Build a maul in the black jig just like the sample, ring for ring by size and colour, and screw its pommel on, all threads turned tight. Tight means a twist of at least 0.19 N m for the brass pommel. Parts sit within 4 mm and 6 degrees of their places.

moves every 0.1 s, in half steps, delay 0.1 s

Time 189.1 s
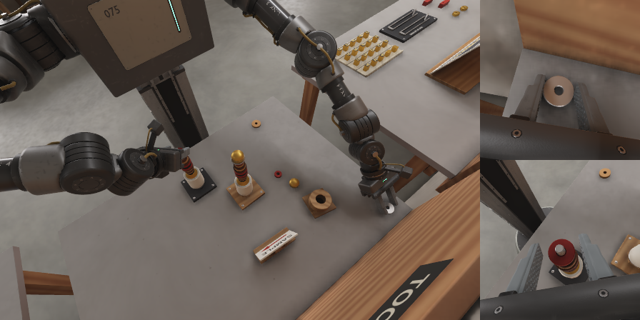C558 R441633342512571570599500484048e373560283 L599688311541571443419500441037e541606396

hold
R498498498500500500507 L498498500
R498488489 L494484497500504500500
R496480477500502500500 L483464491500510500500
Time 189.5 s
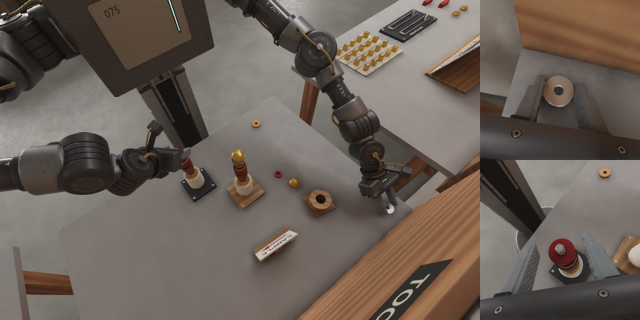C558 R441633342512571570599500484055e373560283 L599688311541571443419500442037e541606396

R492480456500512500500 L459438478500520500500
R489488439500526500500 L429420466500532500500
R488512437500542500500 L408412460500540500500
R490538443500554500500 L393414461500544500500
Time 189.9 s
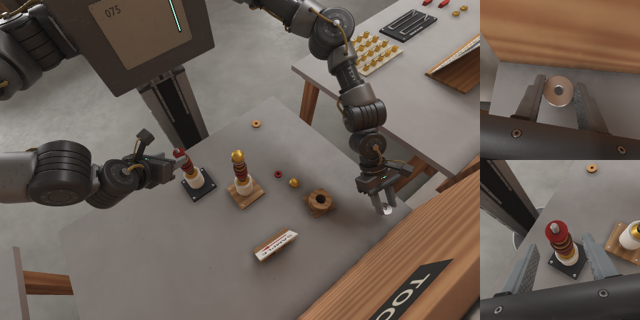C558 R440630332521571567596499471055e365558283 L589675306531571436410500456037e551595402

R491548449500560500500e413540510 L386418466500548500500
R494546454500562500500 L383420474500552502500
R496546456500564500500 L377420481500556502500
R494548456500564500500 L376424489500558500500
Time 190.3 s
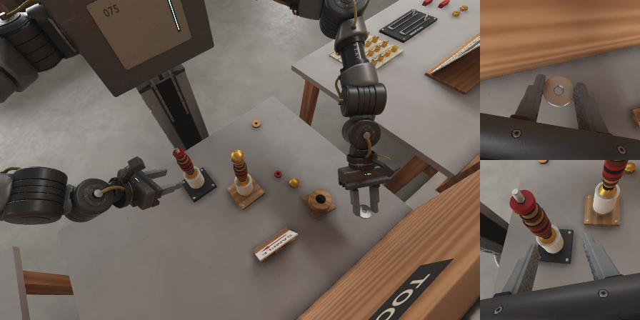C558 R438640321547571553575500434055e348566285 L565657299508570429401500489037e556582404

R492548454500564500500 L372424496500562500500
R491548453500562500500 L373426502502562502500
R491550453500558500500 L371428512502562502500e494440489
R490550455498552500500 L372432520500564500500e492440486
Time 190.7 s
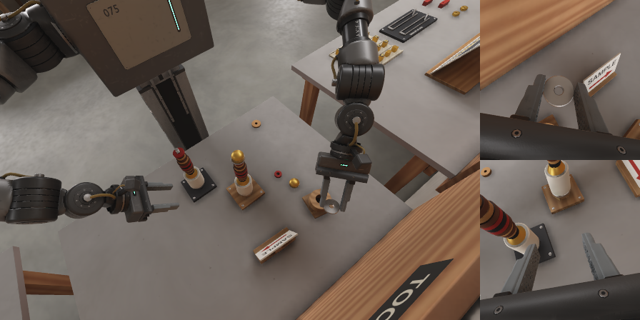C558 R437650312565571527538501407055e335575290 L539642299478571433405500532037e557570404

R490542466498538500500 L372436529500564500500
R492530478500524500500 L371438537500564500500
R498514489500510500500 L372440543500562502500
L372444551502562502500
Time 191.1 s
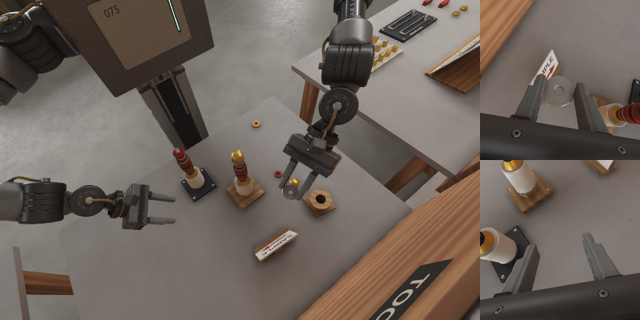C558 R435658305570571510514500401055e330581293 L512629305451571449429501570037e555559401

L375452560502562500500
R500500502 L376458564500560500500
L375466570500558500500
L376474574502556500500e464464467
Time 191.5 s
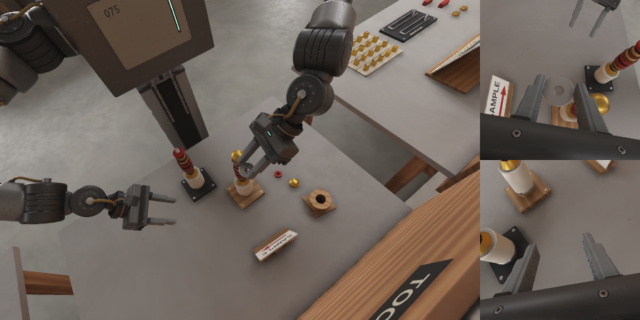C558 R435658305570571510514500401055e330581293 L487619318435571474464501593037e551550397

Re502494498 L376488576502552502500e458474462
L380502573502548502500
L388520564500542500500
L398534554500536500500
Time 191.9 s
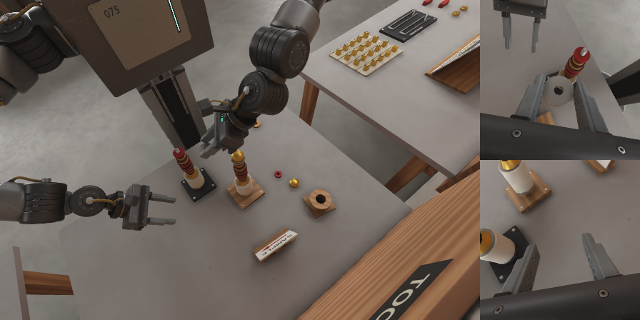C558 R435658305570571510514500401055e330580292 L461618333430571499499500600037e542545389

L424536534500526500500
L452528519500516502500
L480514506
L495506503
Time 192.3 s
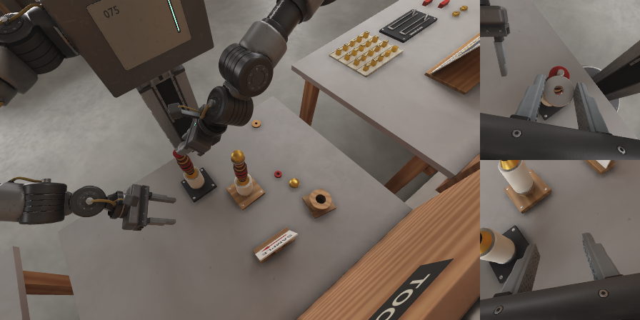C558 R435658305570571510514500401055e330580292 L447625339430571511516500599037e534548380

hold
hold
L487500502
L477500504
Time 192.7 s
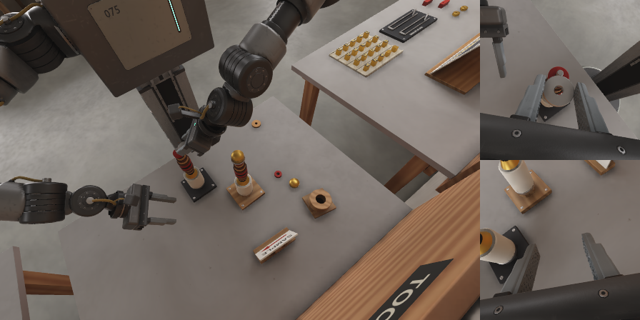C558 R435658305570571510514500401055e330580292 L447625339430571511516501599037e534549380

L469500504
L471502505
L479504504
L487506502
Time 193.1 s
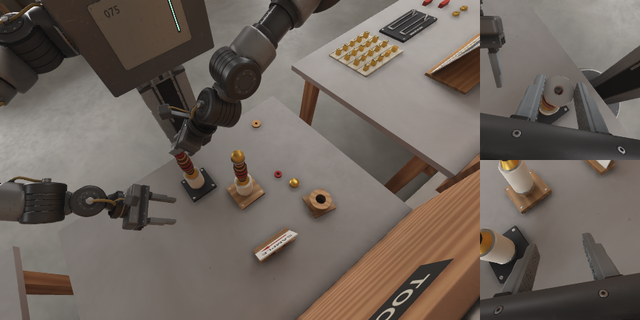C558 R435658305570571510514500401055e330580292 L441626340430571511516500599037e531549377

L496506501
L500508500
L502510500
L500512500
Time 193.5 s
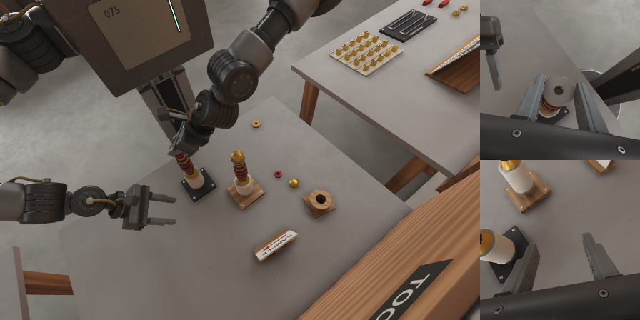C558 R435658305570571510514500401055e330580292 L440627340430571511516501599037e530551377

hold
hold
hold
L502506502
L502510502
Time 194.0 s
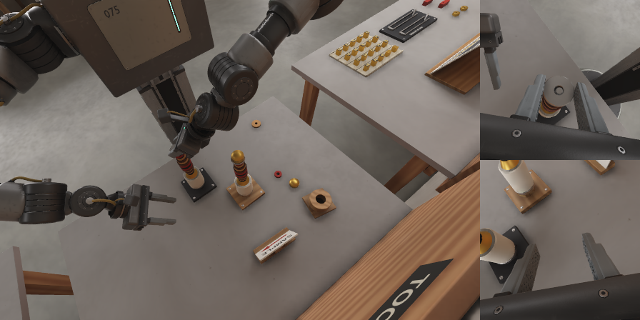C558 R435658305570571510514500401055e330580292 L440629340430571511516500599037e530552376

L500512500
L500512498500500500516
hold
hold
